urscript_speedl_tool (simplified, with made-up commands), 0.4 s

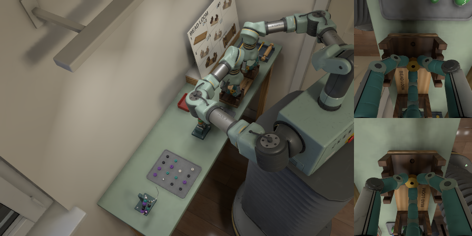R 224 1249 1114, 1 100 0, 48 -1 -88, 19, tips 0 -18 146, 14 8 146, -15 9 146. L 135 1251 970, 0 100 -1, -100 0 2, 18, tips 0 17 146, 14 -9 146, -16 -9 146. Base. Camera 1309, -9 83 55, 99 11 0

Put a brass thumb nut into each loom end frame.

right: speedl(in_tool([0.000, 0.000, 0.017, 0.00, 0.00, 0.00]), a=5)
right: rq_move(249)
right: set_thumb([0.000, 0.000, 0.000])
right: set_index([0.003, -0.002, 0.000])
right: set_middle([-0.001, -0.002, 0.000])
left: speedl(in_tool([-0.001, -0.001, 0.018, 0.00, 0.00, 0.00]), a=5)
left: rq_move(250)
left: set_thumb([0.000, 0.000, 0.000])
left: set_index([0.000, 0.000, 0.000])
left: set_middle([0.000, 0.000, 0.000])
set_base([0.000, 0.000, 0.000])
